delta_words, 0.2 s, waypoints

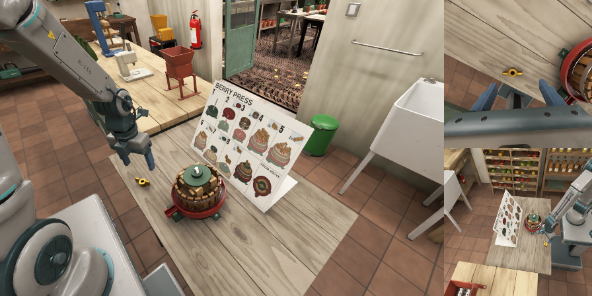R -269 470 444, 1 100 0, 97 -1 -24, 80. Base. Camera 582, 0 67 74, 100 0 0

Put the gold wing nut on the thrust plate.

R left 14 down 34 away 2 cw 3
